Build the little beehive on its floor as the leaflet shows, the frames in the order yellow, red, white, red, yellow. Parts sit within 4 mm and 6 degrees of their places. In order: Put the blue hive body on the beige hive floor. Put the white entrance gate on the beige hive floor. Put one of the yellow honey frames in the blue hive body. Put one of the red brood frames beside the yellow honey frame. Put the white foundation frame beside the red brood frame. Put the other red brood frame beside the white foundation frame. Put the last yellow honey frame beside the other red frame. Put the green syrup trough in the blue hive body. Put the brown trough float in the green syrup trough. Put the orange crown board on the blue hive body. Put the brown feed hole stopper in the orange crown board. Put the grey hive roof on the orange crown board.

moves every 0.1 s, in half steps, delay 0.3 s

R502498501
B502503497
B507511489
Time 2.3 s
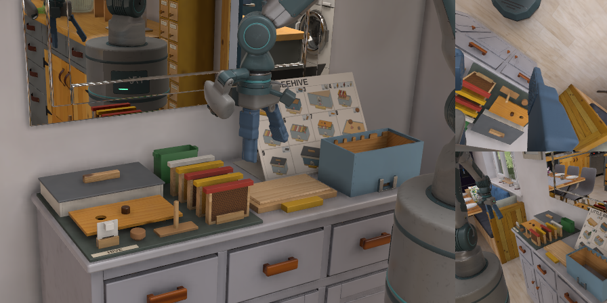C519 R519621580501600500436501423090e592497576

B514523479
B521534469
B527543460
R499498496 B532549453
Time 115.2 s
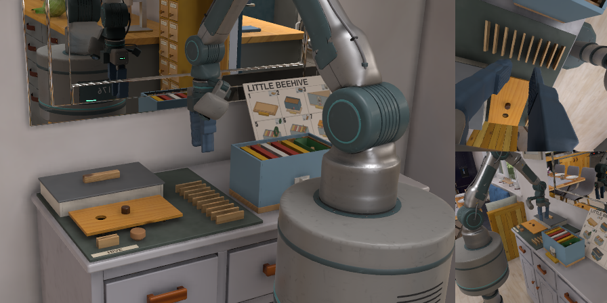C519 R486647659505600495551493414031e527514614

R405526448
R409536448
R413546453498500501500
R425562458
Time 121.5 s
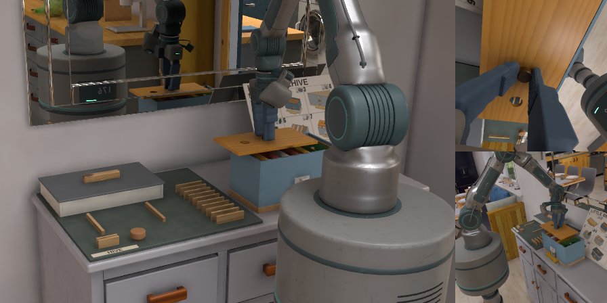C519 R539646690505599491550490414021e555515631

hold
hold
R499496496
hold
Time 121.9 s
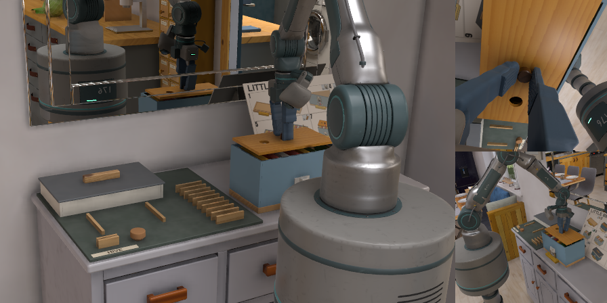C519 R547647694506599491550490414021e558517633

hold
R499496496
R498496494
hold
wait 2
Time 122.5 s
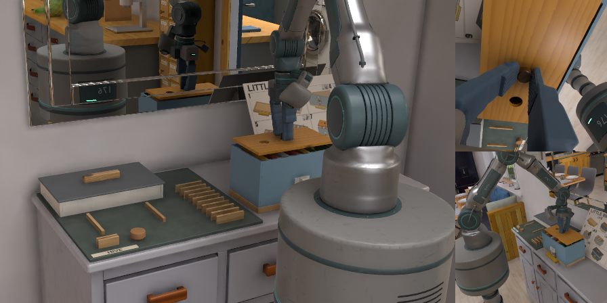C519 R547647694506599491550490414021e558517633

R504502486
R510506478
R509508481
R503510491
R501512498
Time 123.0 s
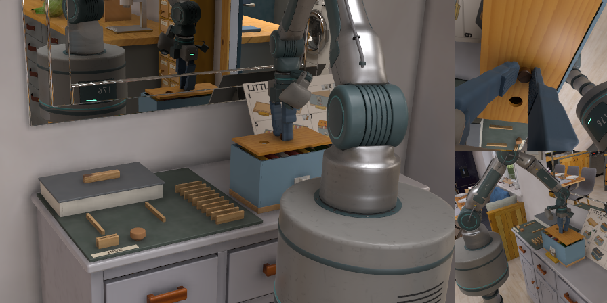C519 R548648692506599491550490414021e558516632

R499510498
hold
hold
R499498498
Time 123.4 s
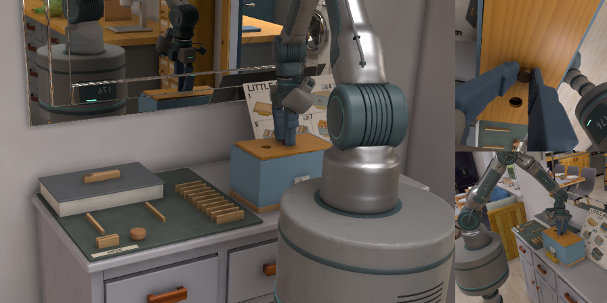C519 R549650691506599491550490414021e558517633

R499490498
R501486498501500498500
R501486496
R501490496503498497500
R499494496503498497500
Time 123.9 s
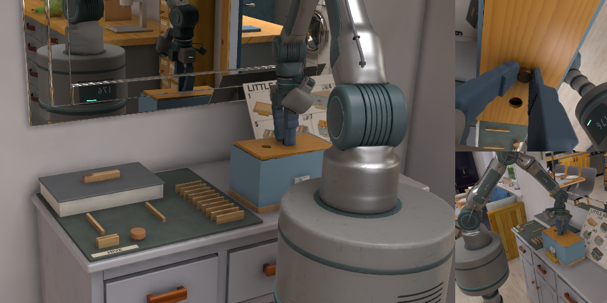C519 R549649691506599492550490414021e558516632

R499502498501500498500
R499508496
R499510498
R499508498
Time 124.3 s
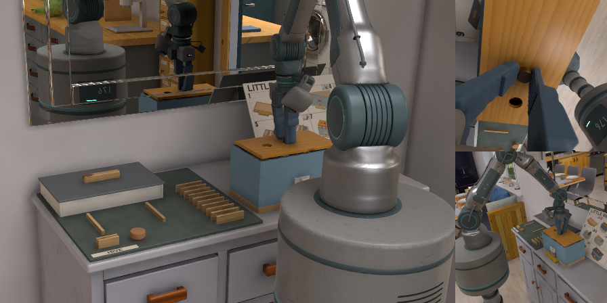C519 R549649691508599493550490414021e557516632

R499504496
hold
hold
hold
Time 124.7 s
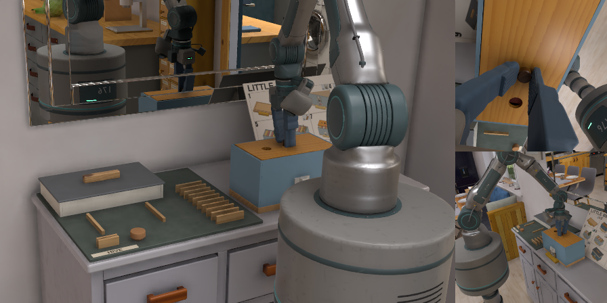C519 R549651691508599493550490414021e557517633

R499498498500500500510
R499498498500500500508
hold
hold
R499494496
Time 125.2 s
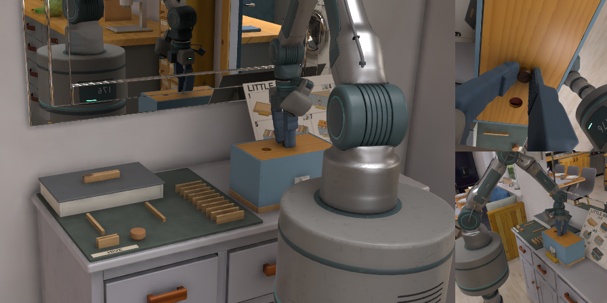C519 R549651691508599493550490414029e557517633

R498476494
R492458488
R466462462
R433476437500500500517
R414490424
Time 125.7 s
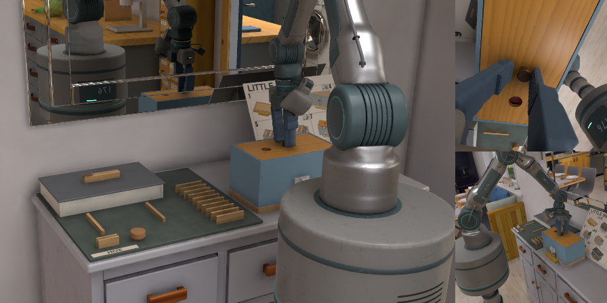C519 R549649691508599493550490414029e557515630

R412496422501500502500
R413498422
R415496421
R413498420501498502500
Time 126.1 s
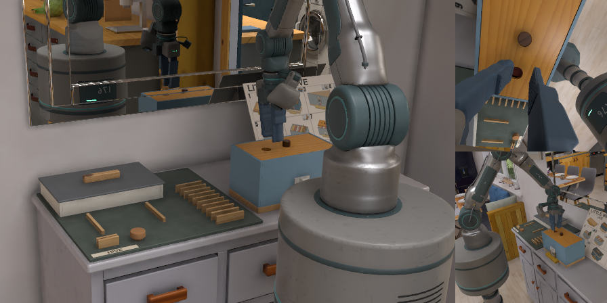C519 R535645679509599494550490414041e550510622

R413498420
R413498420499500504500
R413498422
R413500422
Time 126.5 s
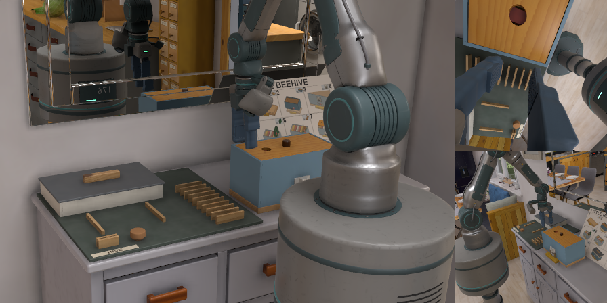C519 R515645661508600495551491414046e542507613

R413502422
R413506422499500504500
R414508424
R414514424
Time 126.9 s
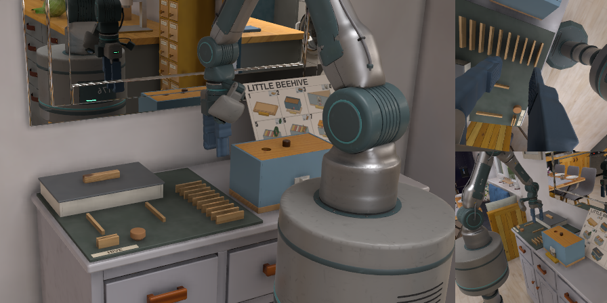C519 R499645647507600495551492414046e533506605

R415522426
R417532427499500504500
R420540428
R428554434
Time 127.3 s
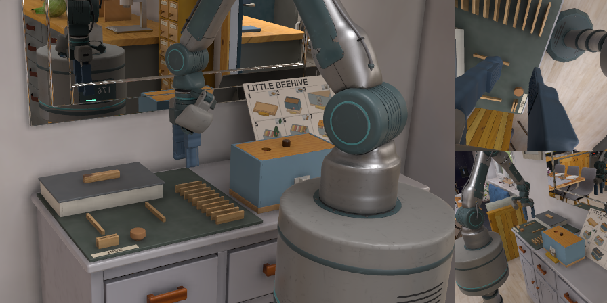C519 R482648631507600495551493414046e523509599

R436570442
R451584454
R465590467499500504500
R482576482
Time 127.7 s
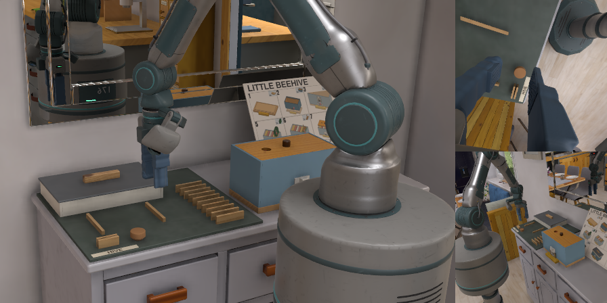C519 R464660616506600496551493414046e509517595

R494552494
R500524500
hold
hold
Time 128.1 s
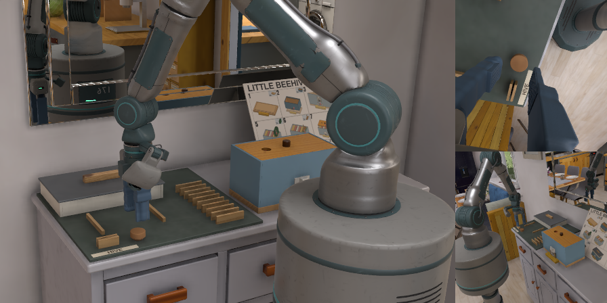C519 R459674611505600495551494414046e499528596

hold
hold
hold
R505500503
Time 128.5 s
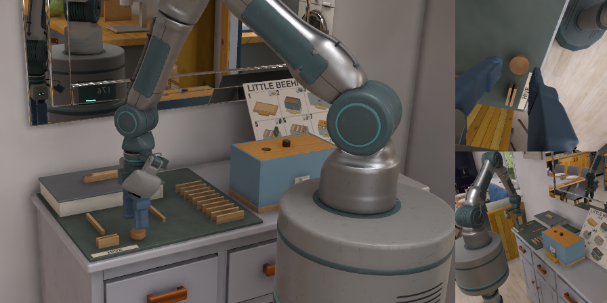C519 R459676611504600495551494414046e498528597

hold
R504498501
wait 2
R504518499
R504536499500498500500
R501538502
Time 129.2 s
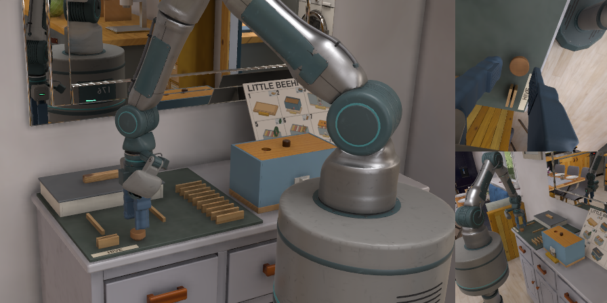C519 R459676612504600495551494414046e498528597

R499524504
R501510502
hold
hold
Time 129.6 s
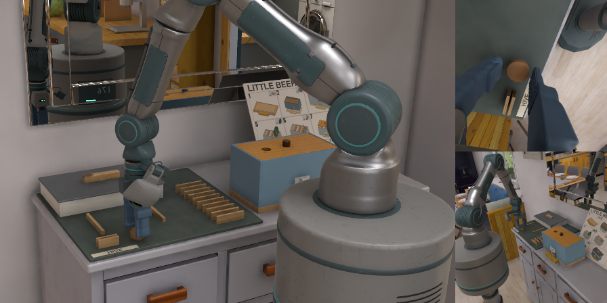C519 R459683612504600495552494415046e495534599

R502496499500500500481
hold
hold
hold
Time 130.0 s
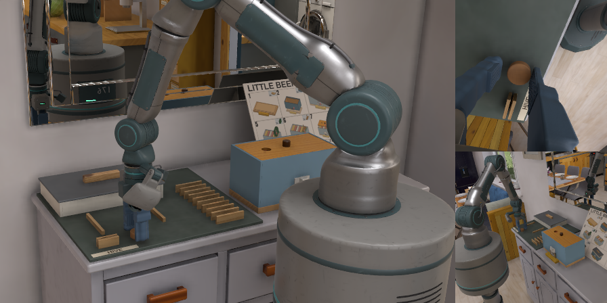C519 R459684612504600495552494415046e494534599

R504498499
hold
R504494499
R502478499500500500490
R502462499
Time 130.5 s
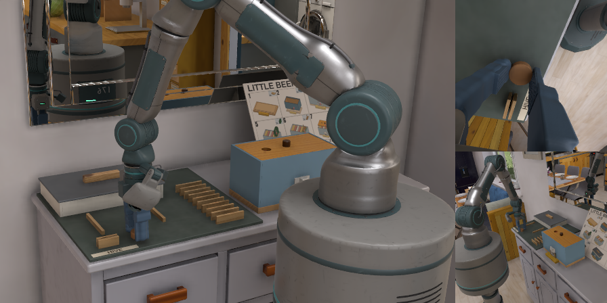C519 R459684612504600495552494415033e494534599

R502456499
R502460499
R500474500
hold
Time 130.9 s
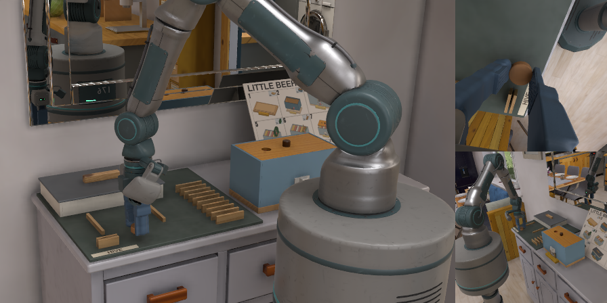C519 R459678612504600495552494415033e497530598

hold
hold
R504476501
R507454504
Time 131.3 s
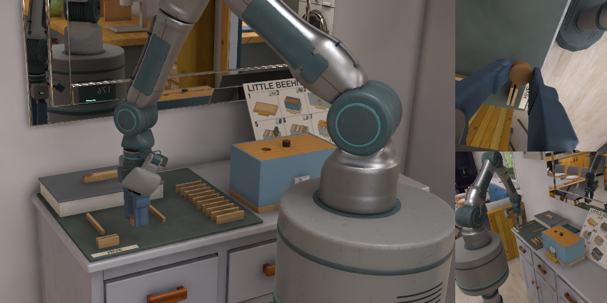C519 R458675612505600495552493415033e499528597

R516426512
R528414523
R545414537
R559426549
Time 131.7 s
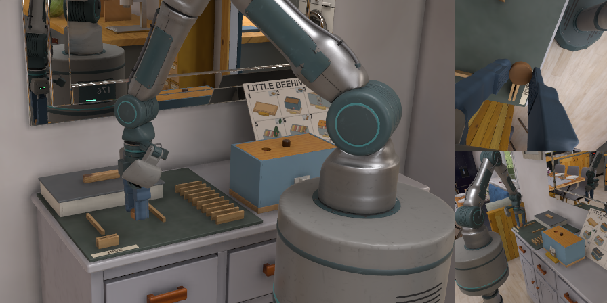C519 R460665614504600495552494415033e504522596

R568440559
R574454563
R579466566
R582476569
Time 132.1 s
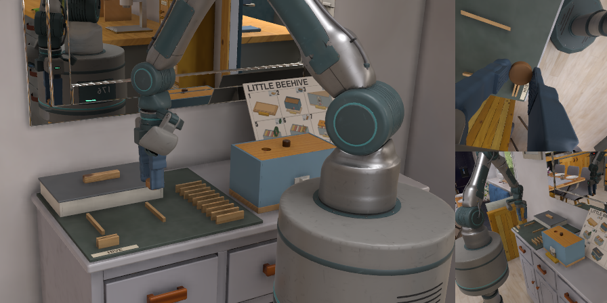C519 R470652623504600495552494415033e517511597

R582482571
R582488571501502498500
R582492571
R582496571
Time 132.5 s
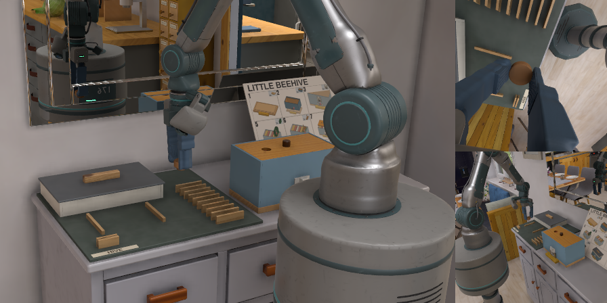C519 R488646639504600494552493415033e528507602

R583498573
R583500573
R583500573
R583500573
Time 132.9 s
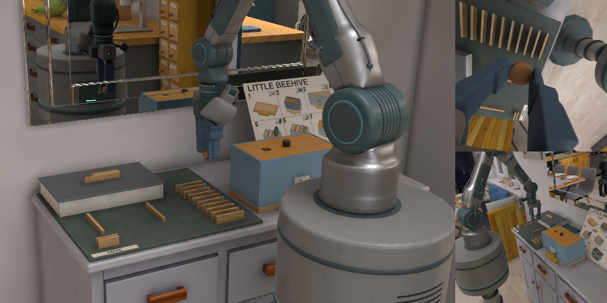C519 R505645653504600494551493414033e537506609

R582500571
R582500571
R580502570
R572504564
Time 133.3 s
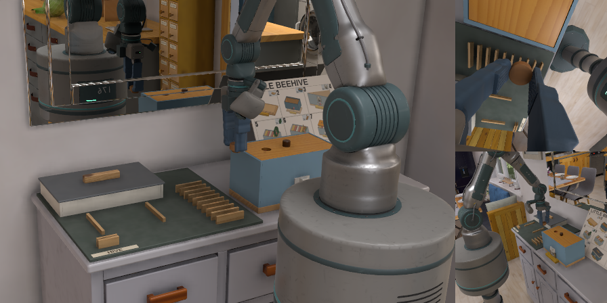C519 R519646667504600494551493414033e545508617

R554508548
R535508531502502499500
R517506514
hold
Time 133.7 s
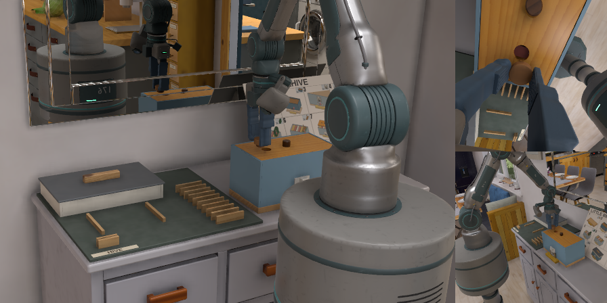C519 R534647680504600494551493414033e552511624

hold
hold
R499498498
hold
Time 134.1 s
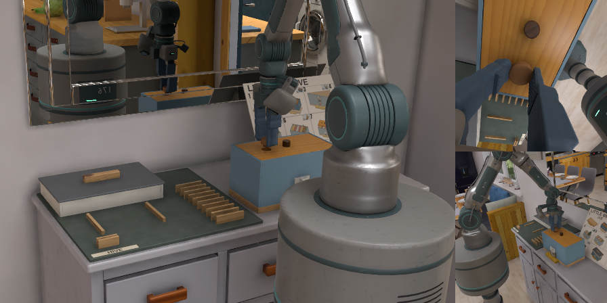C519 R536648682504600495551493414033e553512625

R499498496
R497498497
hold
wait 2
R501500498
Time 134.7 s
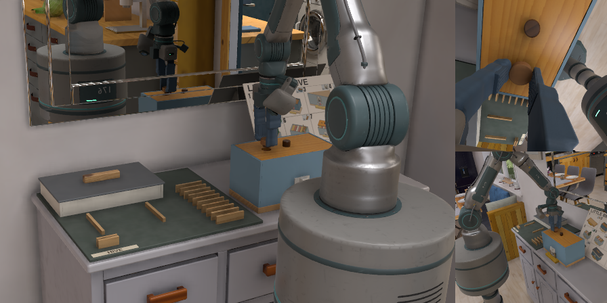C519 R535648682504600495551493414033e552512625

R499504498
R499508498
R499512498
R501514498
R501514498
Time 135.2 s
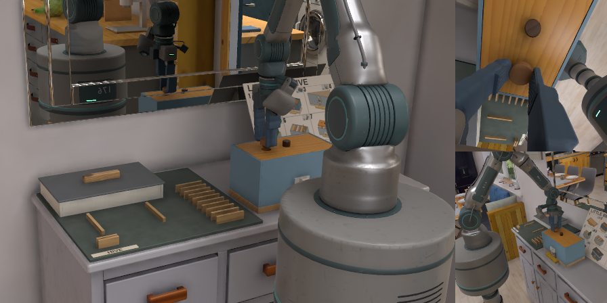C519 R535649682504600495551493414033e552512626

hold
hold
hold
R499498496500500500510
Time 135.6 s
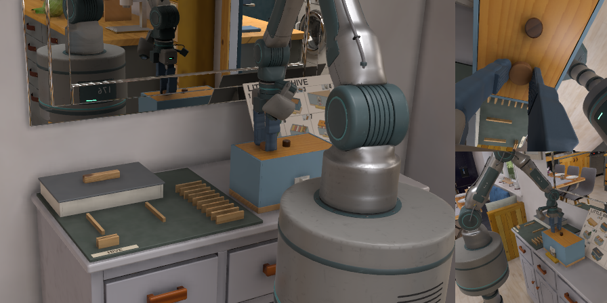C519 R535652682504600494551493414033e552514628

hold
hold
hold
R501486498
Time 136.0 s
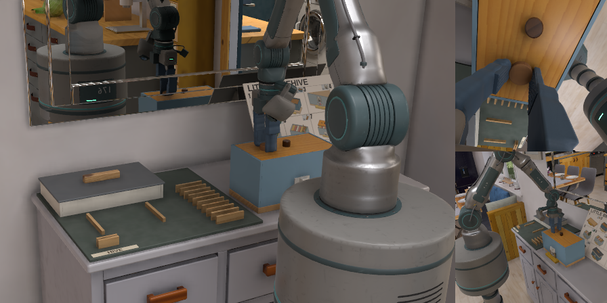C519 R535652682504600494551493414043e552514628

R501466496
R475460495
R435470493
R402484492500500500484
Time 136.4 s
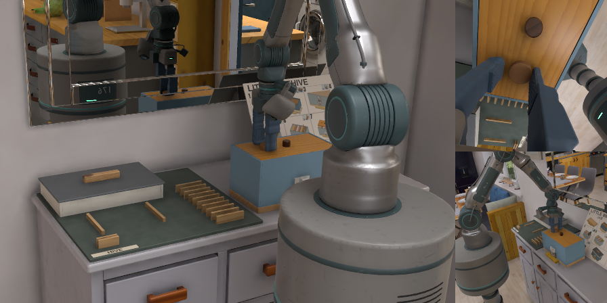C519 R535649682504600494551493414043e552512626

R389494492
R388498490
R388498490
R389496492
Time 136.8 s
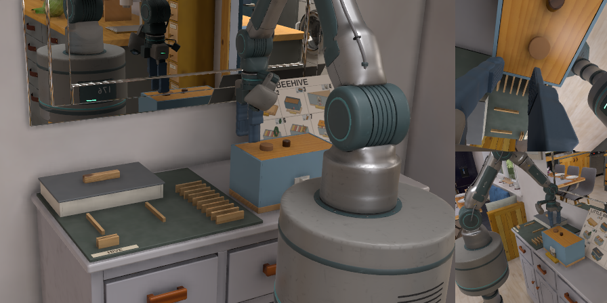C519 R518645681504600495550493414040e544513624

R391498491502498501500
R391498491
R389498492501500504500
R389498494
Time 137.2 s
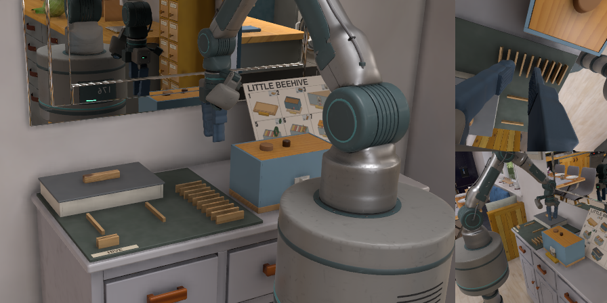C519 R495645679505600495551493414027e532518623

R391500493
R391504491
R391506491
R391510493
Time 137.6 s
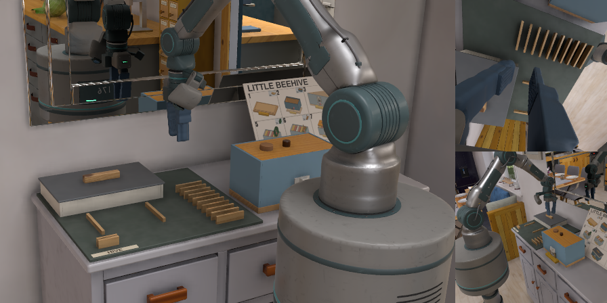C519 R472645678504600495551494414027e521525623

R391516493
R394526495
R398534494
R410548494
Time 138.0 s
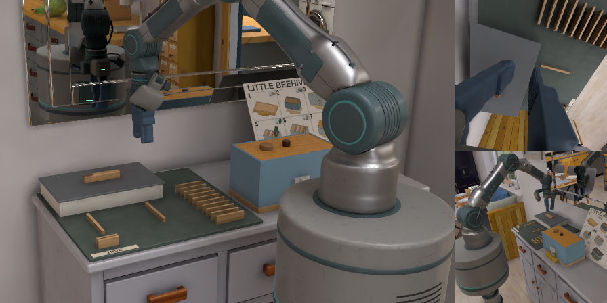C519 R448648677504600495551494414027e508537624

R425562496503500503500
R449566499
R477554499
R496534501
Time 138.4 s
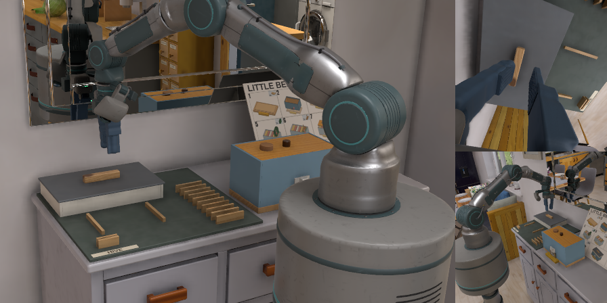C519 R429658676504600496551494414027e496557625

hold
hold
hold
R502498499
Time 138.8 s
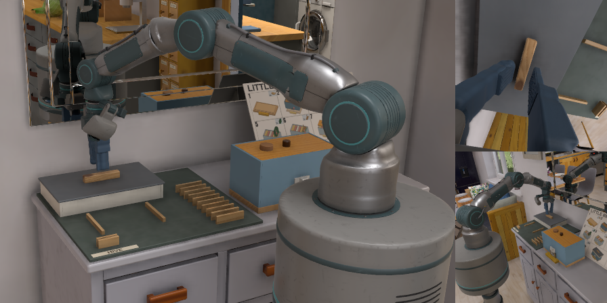C519 R425666676503600497551495414027e493565625

hold
hold
hold
R506496498
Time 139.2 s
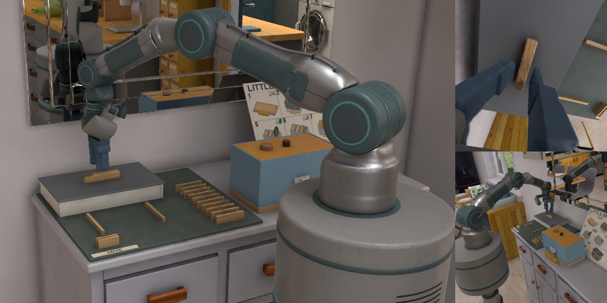C519 R425666676503600497551496414027e493565625

R508496500
hold
hold
hold
R503508497
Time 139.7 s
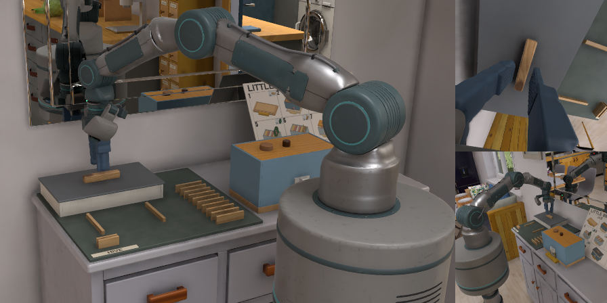C519 R426666676503600497551496414027e494564625

R503520497
R502530499
R502530499
R502524501
R502512501
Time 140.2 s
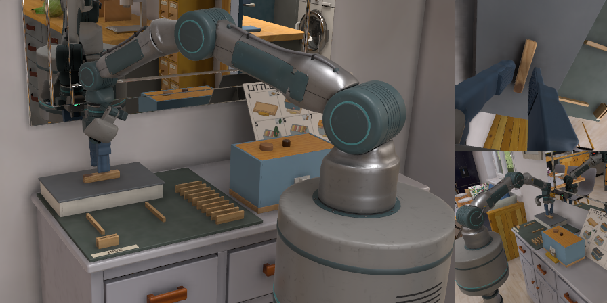C519 R425670676503600497551496414027e493567626

R502504501
hold
hold
R504496499500498500482
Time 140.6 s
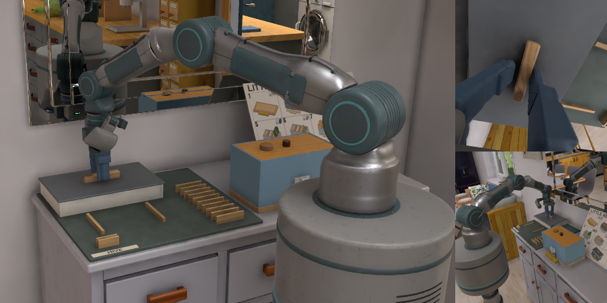C519 R425674676503600497551495414027e492570626

hold
hold
hold
hold
